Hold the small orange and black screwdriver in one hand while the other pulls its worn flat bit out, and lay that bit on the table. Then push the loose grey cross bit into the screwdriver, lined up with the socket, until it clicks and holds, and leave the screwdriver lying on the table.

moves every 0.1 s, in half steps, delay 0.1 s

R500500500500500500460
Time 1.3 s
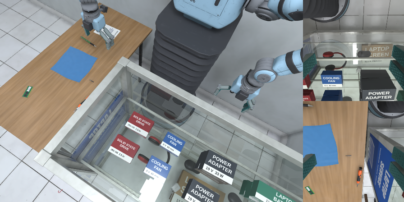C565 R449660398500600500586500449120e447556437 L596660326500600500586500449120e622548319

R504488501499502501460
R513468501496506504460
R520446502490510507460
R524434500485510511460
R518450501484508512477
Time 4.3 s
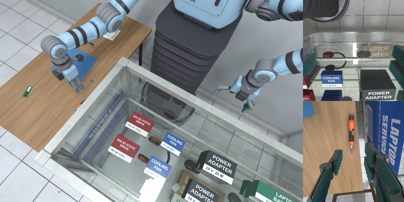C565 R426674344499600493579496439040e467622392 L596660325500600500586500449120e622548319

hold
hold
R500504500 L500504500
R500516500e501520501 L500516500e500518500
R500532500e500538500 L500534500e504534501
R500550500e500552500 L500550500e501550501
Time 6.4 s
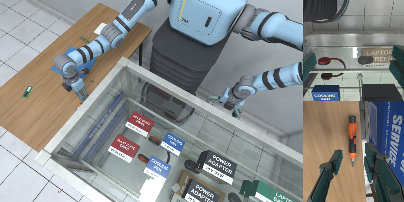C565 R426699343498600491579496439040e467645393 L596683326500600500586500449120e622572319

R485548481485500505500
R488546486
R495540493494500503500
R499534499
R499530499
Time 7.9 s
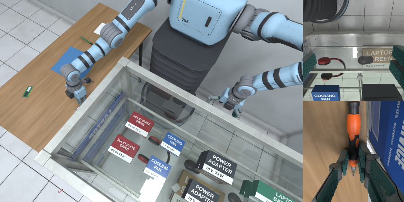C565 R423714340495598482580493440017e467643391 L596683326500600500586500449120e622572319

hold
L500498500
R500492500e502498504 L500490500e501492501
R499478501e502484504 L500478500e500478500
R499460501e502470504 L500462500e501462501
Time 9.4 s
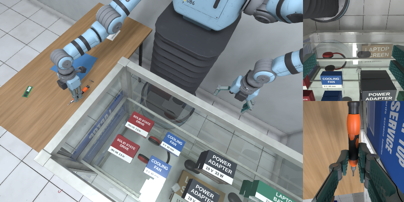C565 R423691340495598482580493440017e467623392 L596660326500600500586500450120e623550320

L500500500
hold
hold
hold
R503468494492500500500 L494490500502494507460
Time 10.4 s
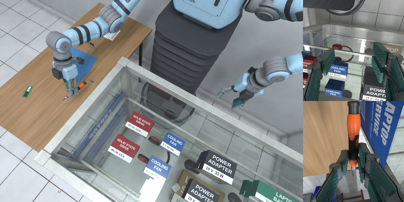C565 R424673336493594467581486444017e467629400 L592655326485599503590515460066e639551324

R521368468465490503500 L450468525519486542500
R524370465463490504500 L442474534523488546500
R527384462468492503500 L441484538528490550500
R529402462472494501500 L441492538529490551500
R531416463476496500500 L441494535529488551500
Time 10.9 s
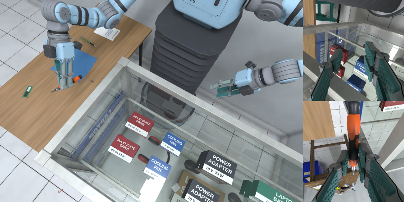C565 R431638327493578438586473457017e464627403 L577648333444581518578558479040e663575335

R531426463480498498500 L445490531528488547500
R534432460484498496500 L445480528525492547500
R536436460484498496500 L447468522520496543500
R539440457483498498500 L450454519515504540500
R541442456483498498500 L453440516507512536500
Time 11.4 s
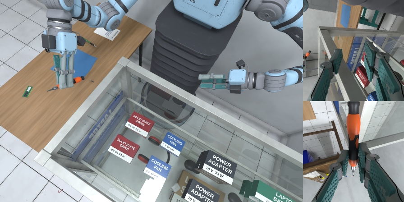C565 R440619317495568426586466463017e465623396 L563642340416547528549587500040e667609348

R541444456484496496500 L453430516501518534500
R542446457484496496500 L453426516494520533500
R543448458483498498500 L448426512486520533500
R545448460483498498500 L443426502480518533500
R544458467 L437430486473514532500
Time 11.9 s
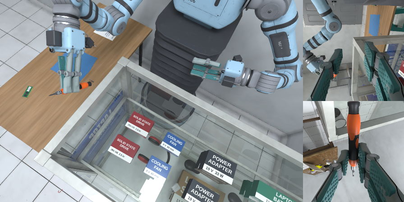C565 R451605306498557418586459470017e471619386 L550624344412522541519597489040e651634350

R543468474 L429434471467510530500
R540476480499500499500 L421440452464506524500
R537480483 L414444437463502520500
R522490491 L407452423465500514500
R510496498 L401456415466500507500
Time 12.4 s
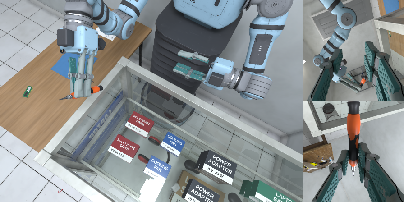C565 R462598300499554416586457471017e479616378 L530608333411515544495591460040e612645339

L394462411469498501500
R499500501 L389470411472496498500
L387480416476494494500
L389488420478494491500
L396498429480492490500
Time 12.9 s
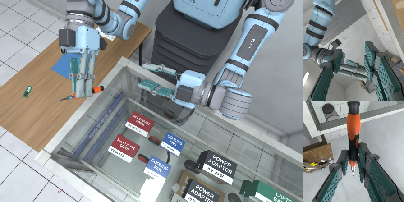C565 R462598300499554416586457471017e480616378 L505600314413524543492580440040e578627328

L407506439481490488500
L424510452483488489500
L443510461486488492500
L469508474491490495500
L491506486
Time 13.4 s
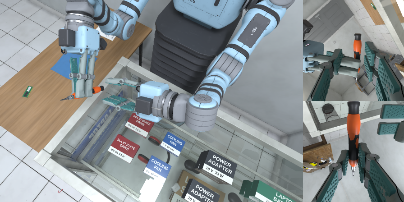C565 R462598300499554416586457471017e480616378 L481600301415537536500570429040e563604324

hold
L503502494
hold
hold
L500502497
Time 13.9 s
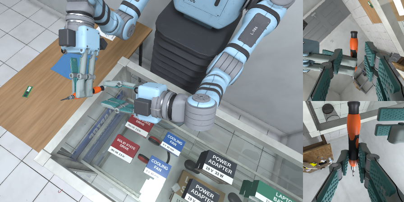C565 R462598300499554416586457472017e480616378 L481601299414538534503570428040e563603325

hold
L501500499
hold
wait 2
L486506506497500500500
L469514513
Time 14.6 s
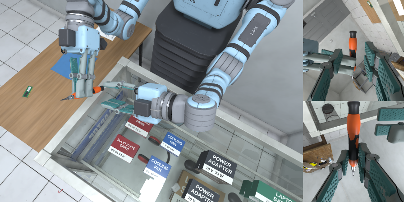C565 R462598300499554416586457472017e480616378 L481601299414538534503570428040e563603324

L460518517497500500500
L460516517497500500500
L462514514
L471512511
L483508506
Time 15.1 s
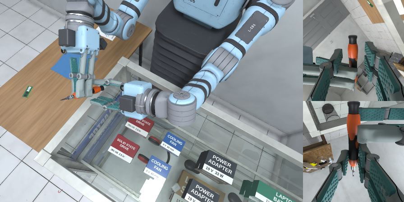C565 R462598300499554416586457471017e480616378 L473605302414539533502568427040e558601328

hold
hold
L503498500500500500460
hold
L500500500
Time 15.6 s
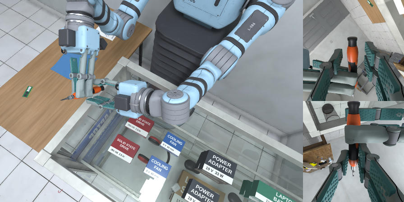C565 R462598300499554416586457472017e480616378 L469606303414539533502568427040e557600328

hold
hold
hold
hold
hold
R501498501500500500511
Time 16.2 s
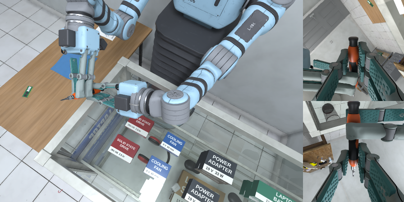C565 R462598299499554416586457471017e480616378 L469606303414539533502568427017e557600328

hold
hold
hold
R494494495504500498500
R487484485508500497500
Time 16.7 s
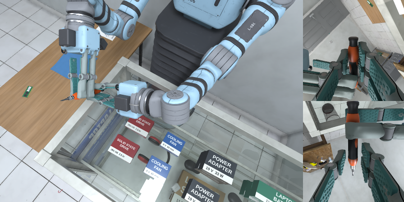C565 R462598300499554416586457471028e480616378 L469606303414539533502568427017e557600328

R479472475514502494500
R475464469517502494500
R476464470518502495500
R476466473517504494500
R484474485511504497500
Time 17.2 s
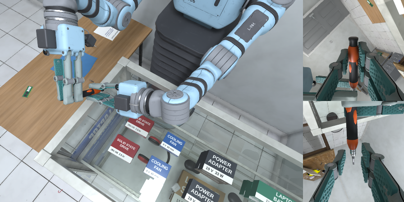C565 R457591293501564423584457466028e477598373 L469606303414539533502568427017e557600328

R491486495
hold
R500498500
hold
hold
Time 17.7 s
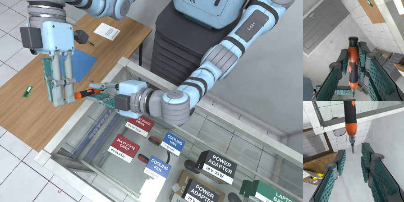C565 R454588291501568427582458462028e477589372 L469606303414539533502568427017e557600328

R500502500499500499500
R500502500499500499472
hold
hold
hold
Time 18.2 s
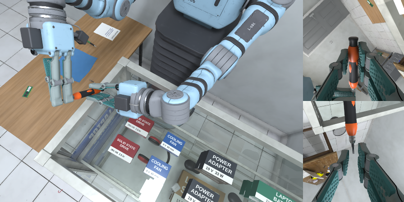C565 R454588291502567426582457462007e477589372 L469606303414539533502568427017e557600328

hold
hold
R499496499
R496494496
R493490493
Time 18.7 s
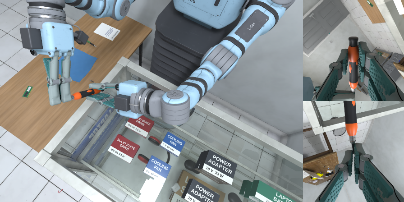C565 R454588290502568426582457463002e477589372 L469606303414539533502568427017e557599328

R491488492
R493490493
R497492497
hold
hold
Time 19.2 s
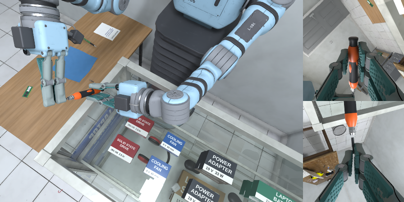C565 R452586289502568426582457462002e476584372 L469606303414539533502568427017e557600328

hold
R499484513
R494472530500502500500
R487490556503506497500
R482524576507510493500
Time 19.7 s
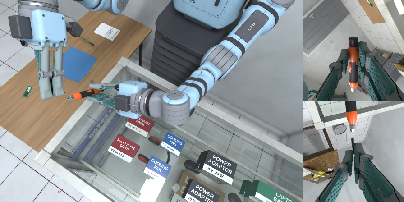C565 R452583293501567426582457462002e475584373 L469606303414539533502568427017e557600328

R478564583509512490500
R476594576511514488500
R478608572512516487500
R478610572512516487500
R479610573512516487500
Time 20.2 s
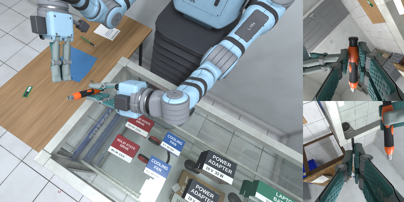C565 R446602313497572430572453449002e469606381 L469606303414539533502568427017e557600328

R481610574511518488500 L501498501
R479608576511518488500
R479608576511518488500
R481608577511518488500
R482608576511520488500
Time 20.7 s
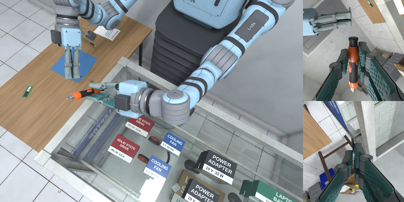C565 R441627330494577436559451436002e464627402 L470606303414539533502568427017e557600328

R484606577515526484500
R485604579520532478500
R485604581526540472500
R488602581527546471500
R488602584528552472500
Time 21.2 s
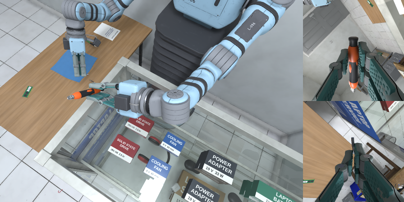C565 R436657352493587452527455415002e464637424 L469606304414539533502568427017e557600328

R489600583530552473500
R492598582530552476500
R492598582530554479500
R491596584530554485500
R491596584531556487500
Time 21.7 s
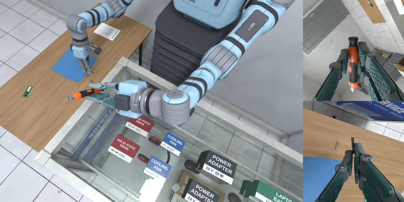C565 R434683373498597478475478406002e467641435 L469606303414539533502568427017e557600328

R494596578531554490500
R494592565528550493500
R498584541518530498500
R498574520
R500554506
